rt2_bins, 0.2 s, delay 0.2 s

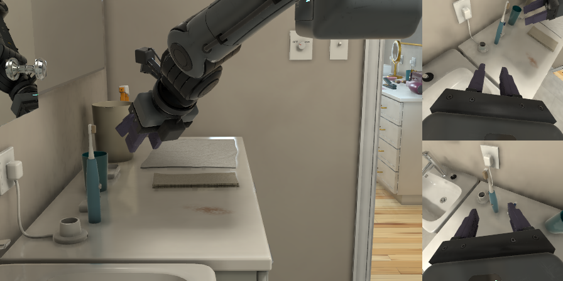R 460 -168 199, 65 50 -58, 62 -79 1, 65. L 383 156 247, 44 -63 -64, -82 -58 0, 34. Base. Camera 255 1077 446, 1 -98 -21, -100 -1 -1

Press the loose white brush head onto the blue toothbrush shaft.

0 128 128 128 128 128 128 77 128 128 128 128 128 128 162 128 128 128
